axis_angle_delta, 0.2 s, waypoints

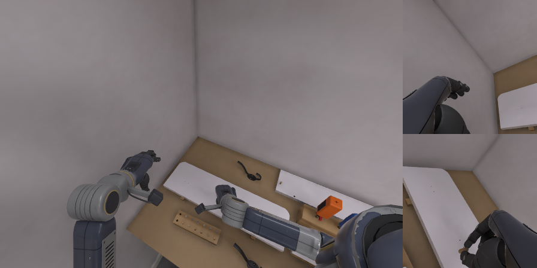R 391 -151 992, 0 0 -100, 99 -16 0, 0, tips 15 36 124, 16 56 125, 7 44 69, -10 41 61, -22 40 56. L 435 83 1215, 24 -9 -97, -91 33 -26, 96, tips 15 12 123, 21 -106 124, 4 -106 125, -13 -107 122, -28 -104 102. Base. Camera 112 -17 1708, 69 -14 -71, -20 -98 0

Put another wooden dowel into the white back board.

right position: 0.0 -5.4 0.2; rotation: -0.02 0.02 -1.00 7.9; thumb: 0.1 0.3 0.0; index: 0.0 -0.2 -0.1; middle: 0.0 0.0 0.0; ring: 0.0 0.0 0.0; little: 0.0 0.0 0.0
left position: 0.0 0.0 0.0; rotation: 0.93 -0.33 0.12 0.1
base: 0.0 0.0 0.0
